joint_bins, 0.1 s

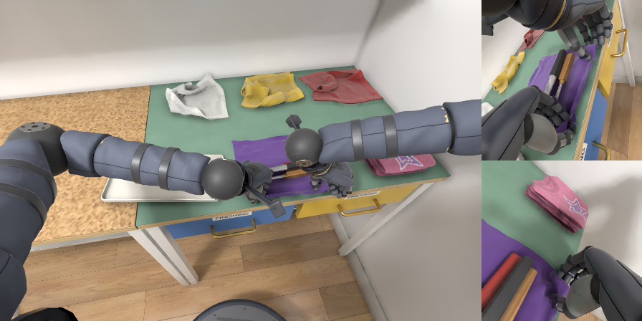R joints 93 28 -117 109 -111 99 -22, 473 -186 815, 1 -1 -100, 28 -96 1, 24, tips 15 25 124, 21 66 125, 4 64 125, -12 64 122, -28 66 109. L joints 72 29 -97 122 31 -71 73, 429 -12 816, 2 -1 -100, -86 51 -2, 16, tips 15 -31 124, 21 -63 126, 4 -61 125, -13 -64 121, -28 -62 110. Torso joints 640. Base. Head 5 52. Camera 125 6 1344, 61 5 -79, 9 -100 0

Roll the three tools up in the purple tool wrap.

128 128 128 128 128 128 128 43 128 129 128 128 127 128 128 127 128 128 127 128 128 127 128 128 128 128 128 128 128 128 18 128 127 128 128 129 128 128 129 128 128 129 128 128 130 128 128 128 128 128 128 128
